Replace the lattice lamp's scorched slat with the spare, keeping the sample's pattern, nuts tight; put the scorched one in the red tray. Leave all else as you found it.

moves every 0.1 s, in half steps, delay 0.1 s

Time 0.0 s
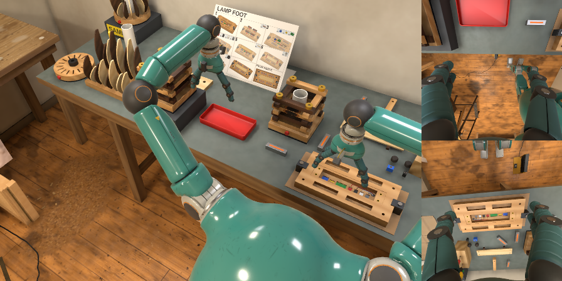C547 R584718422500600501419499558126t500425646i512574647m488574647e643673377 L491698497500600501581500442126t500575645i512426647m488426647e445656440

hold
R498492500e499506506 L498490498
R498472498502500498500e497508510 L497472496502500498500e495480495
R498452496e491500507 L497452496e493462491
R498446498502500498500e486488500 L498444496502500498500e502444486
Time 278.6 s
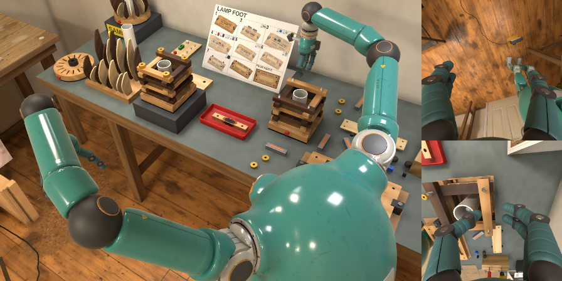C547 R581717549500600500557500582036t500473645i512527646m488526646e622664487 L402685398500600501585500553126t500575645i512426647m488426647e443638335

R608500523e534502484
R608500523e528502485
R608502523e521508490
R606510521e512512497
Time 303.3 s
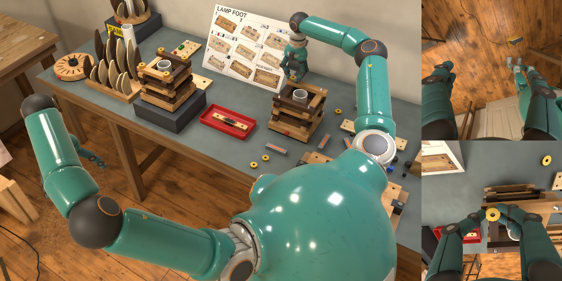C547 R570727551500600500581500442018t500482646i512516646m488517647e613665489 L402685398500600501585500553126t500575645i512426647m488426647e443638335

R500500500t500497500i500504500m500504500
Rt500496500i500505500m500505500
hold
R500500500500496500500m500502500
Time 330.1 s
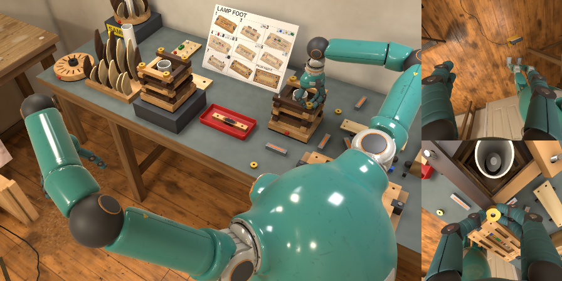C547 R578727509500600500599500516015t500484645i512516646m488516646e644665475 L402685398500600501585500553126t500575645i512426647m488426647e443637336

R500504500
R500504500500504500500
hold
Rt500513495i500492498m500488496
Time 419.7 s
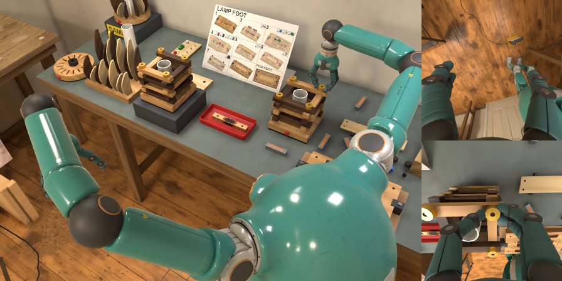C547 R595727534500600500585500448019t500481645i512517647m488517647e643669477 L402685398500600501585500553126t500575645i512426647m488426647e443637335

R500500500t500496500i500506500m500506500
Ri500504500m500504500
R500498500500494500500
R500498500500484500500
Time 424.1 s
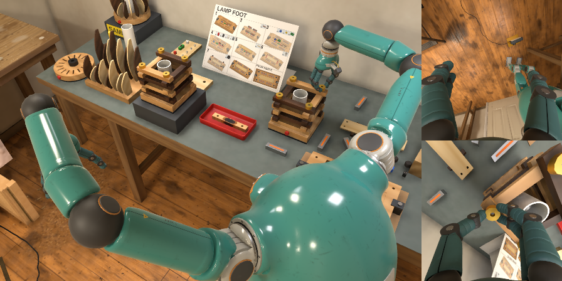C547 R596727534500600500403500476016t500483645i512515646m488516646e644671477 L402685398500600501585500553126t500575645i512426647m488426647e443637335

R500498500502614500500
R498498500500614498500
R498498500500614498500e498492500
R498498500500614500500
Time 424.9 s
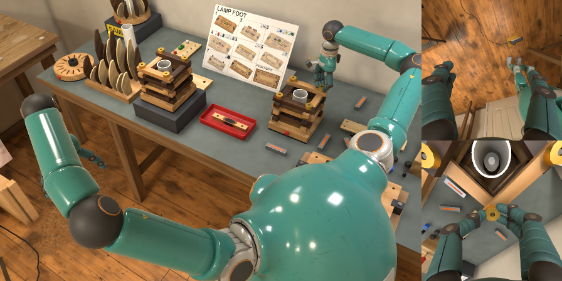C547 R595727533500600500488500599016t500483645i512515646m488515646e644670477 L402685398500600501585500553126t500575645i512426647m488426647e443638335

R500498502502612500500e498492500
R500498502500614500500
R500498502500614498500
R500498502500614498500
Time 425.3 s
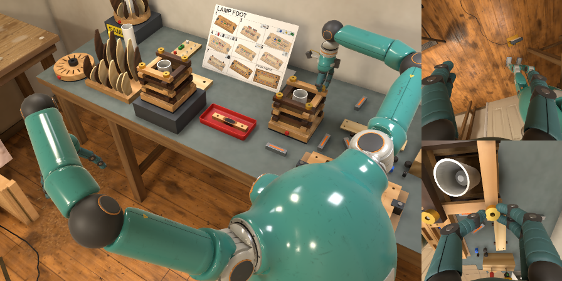C547 R595727534500600500566500575016t500483645i512515646m488516646e644669477 L402685398500600501585500553126t500575645i512426647m488426647e443637335

R500498502500614500500
R500498502502614500500
R500498502502612498500e498492500
R500498502500608498500t500514494i500490496m500489495
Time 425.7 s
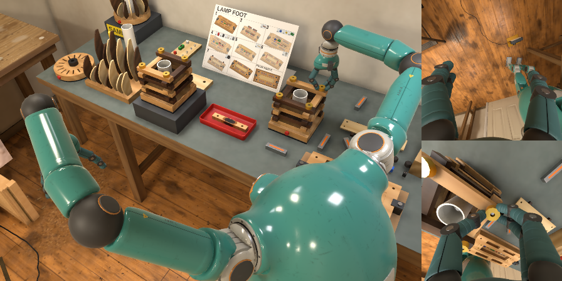C547 R595727534500600500600500500016t500483645i512515646m488516646e644670477 L402685398500600501585500553126t500575645i512426647m488426647e443637336

R500498500500574500500t500506498i500496499m500496499
R500498500500532500500t500499500i500501500m500501500
R500498500500508500500t500498500i500502500m500502500
Rt500497500i500503500m500503500
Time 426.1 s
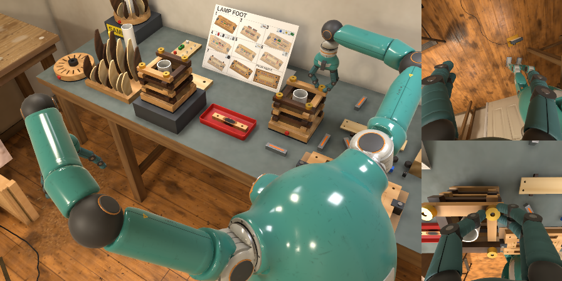C547 R595727534500600500585500448018t500482645i512516646m488517647e643669477 L402685398500600501585500553126t500575645i512426647m488426647e443637335

Rt500496500i500504500m500503500
Rt500497500m500503500
Rt500499500
R500500500500496500500t500499500i500502500m500503500
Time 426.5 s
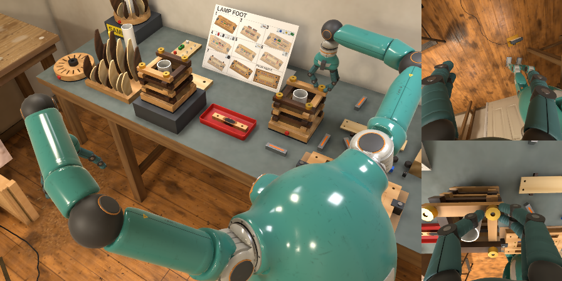C547 R595727534500600500585500448025t500478645i512520646m488520647e643669477 L402685398500600501585500553126t500575645i512426647m488426647e443637335

R500500500500488500500
R500498498500458500500t500499500
R500498498500418500500t500499500i500501500
R500498498500396502500
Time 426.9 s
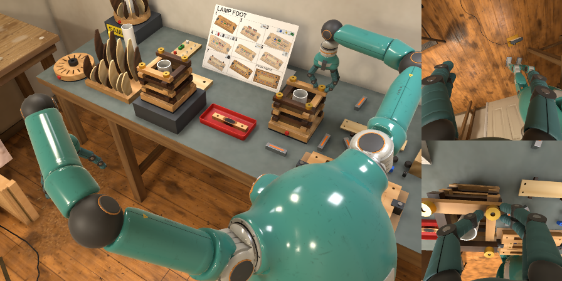C547 R595727534500600500592500461029t500477645i512522646m488523647e643669477 L402685398500600501585500553126t500575645i512426647m488426647e443637336

R500498498498390502500
R500498498498388500500e500500500
R500500500500388500500
R500498500500388502500
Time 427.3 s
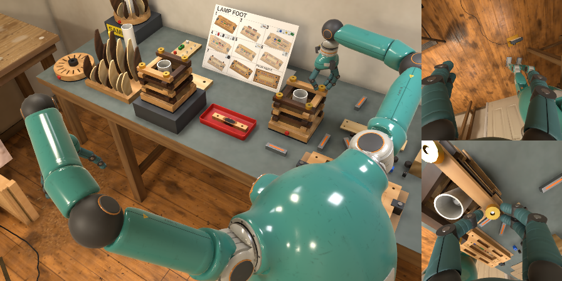C547 R595726533500600500592500539030t500476645i512523646m488523647e643670477 L402685398500600501585500553126t500575645i512426647m488426647e443637336

R502500498500388502500
R502500498500388500500e500496500
R500500500500388500500
R500498500500388502500
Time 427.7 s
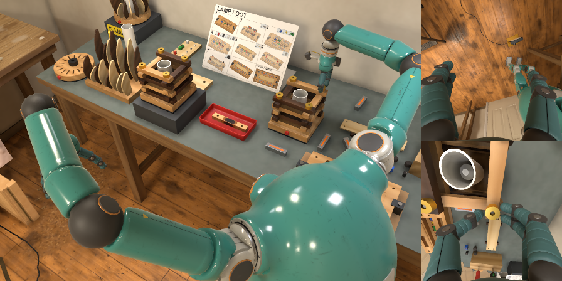C547 R595726533500600500533500594030t500476645i512523646m488523647e644670477 L402685398500600501585500553126t500575645i512426647m488426647e443637336

R502500500498388500500
R502500500500388500500
R500500502500388502500
R502500500498388500500e500500500
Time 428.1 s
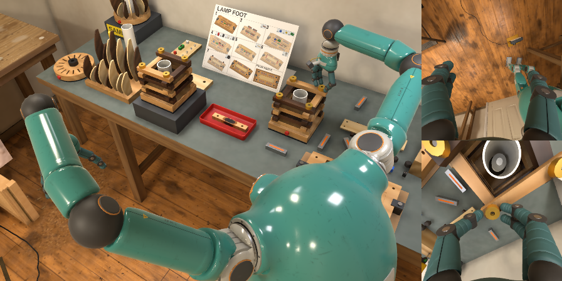C547 R595726533500600500452500588030t500476645i512523646m488523647e644670477 L402685398500600501585500553126t500575645i512426647m488426647e443638335

R500500500498388500500
R500498502500388502500
R502500502500388502500
R502500502500388500500e498498502
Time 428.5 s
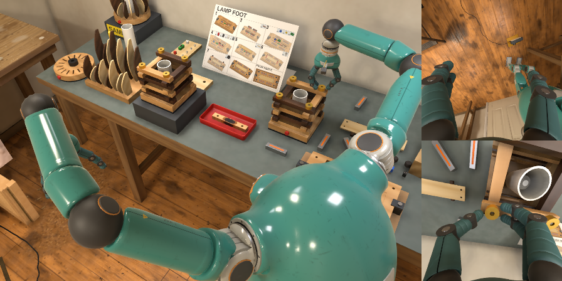C547 R595726534500600500403500523030t500476645i512523646m488523647e644671477 L402685398500600501585500553126t500575645i512426647m488426647e443638335

R500500500500388500500
R498498500500388500500
R500500502500388500500
R498502502500388500500
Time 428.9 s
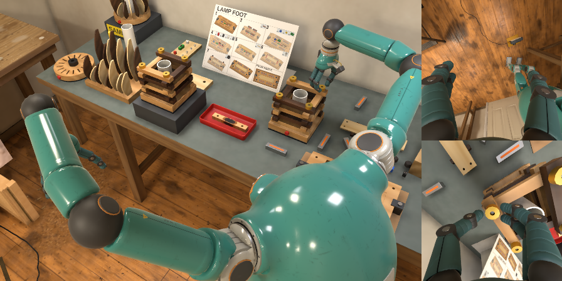C547 R596726534500600500417500444030t500476645i512523646m488523647e644671477 L402685398500600501585500553126t500575645i512426647m488426647e443638335

R500502502498388500500e498496500
R498502500498386500500
R498502500500388502500t500501500i500499500m500498499
R500504500500418502500t500509500i500490500m500489499
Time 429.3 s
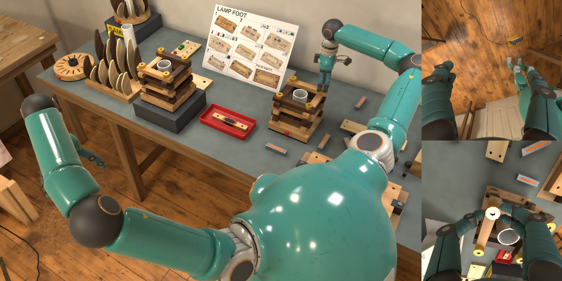C547 R595726534500600500487500401030t500476645i512523646m488523647e644671478 L402685398500600501585500553126t500575645i512426647m488426647e443637335

R500500500500456500500t500511500i500488500m500488500
Rt500503500i500499500m500499500
R500500500500502500500t500504498i500497498m500497498
R500502500500538500500t500512494i500492496m500492496
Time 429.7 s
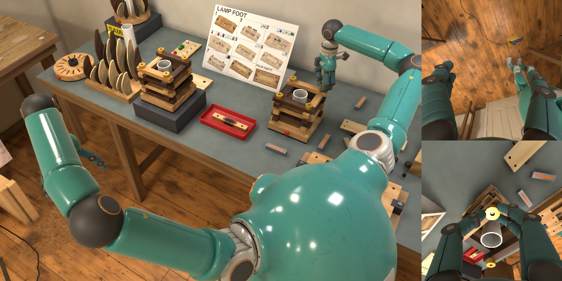C547 R595726534500600500526500404018t500481646i512517647m488517647e644672478 L402685398500600501585500553126t500575645i512426647m488426647e443637335

R500500500500580500500t500517492i500487495m500487495
R500498500500604500500i500488495
R500498498500612500500t500517493i500486495m500487495
R500498498502614498500
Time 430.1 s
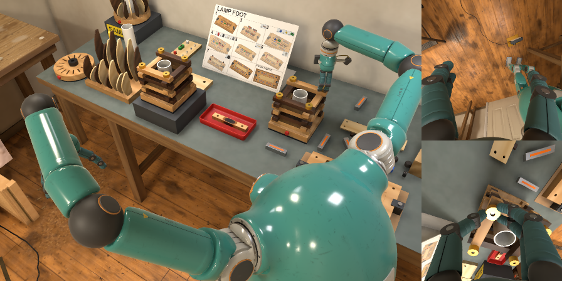C547 R595727534500600500477500403016t500483644i512516646m488516646e644672478 L402685398500600501585500553126t500575645i512426647m488426647e443637336

R500498498500612498500e500494498
R500498498500614500500i500487495
R500498500500614500500
R500498498500612498500
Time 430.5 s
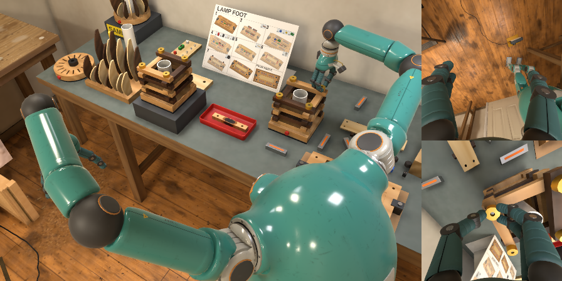C547 R596727534500600500412500453016t500483645i512516646m488515646e644671477 L402685398500600501585500553126t500575645i512426647m488426647e443637335

R500498498500614498500e500492498
R498498498502616498500
R498498500502614500500
R498498500500614500500
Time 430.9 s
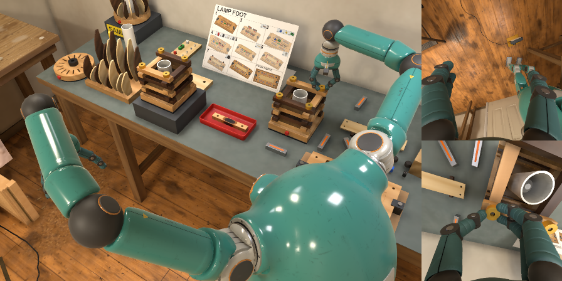C547 R596727534500600500406500535016t500483645i512516646m488516646e644670477 L402685398500600501585500553126t500575645i512426647m488426647e443638336

R498500500500614500500
R498500500500612498500
R498498500500612498500e498494500
R498498500500614500500
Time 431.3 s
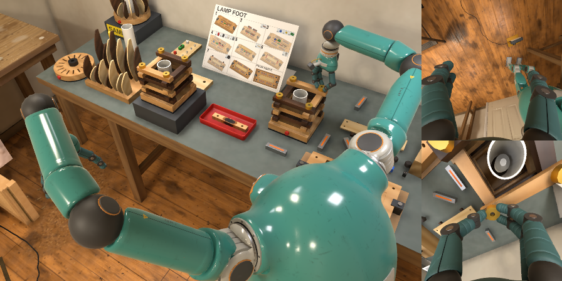C547 R595727533500600500464500593016t500483645i512516646m488515646e644671477 L402685398500600501585500553126t500575645i512426647m488426647e443638335

R498498500502614500500
R498500500502614498500
R498500502500614498500
R500498502500614500500e498492500
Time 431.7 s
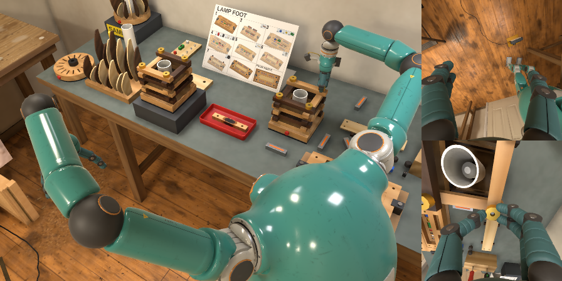C547 R595727533500600500545500589016t500483645i512516646m488515646e644670477 L402685398500600501585500553126t500575645i512426647m488426647e443638335

R500498502500614500500
R500498502500614498500
R500500502500614498500
R500500502502614500500
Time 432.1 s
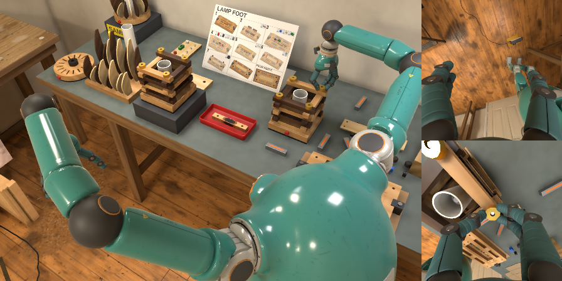C547 R595727534500600500597500525016t500483645i512516646m488516646e643669477 L402685398500600501585500553126t500575645i512426647m488426647e443638335

R500498502502612500500t500516493i500489496m500489496
R500498500500582498500t500507497i500495498m500495498
R500500500500538498500t500499500i500501500m500501500
R500498500500510500500t500498500i500501500m500502500
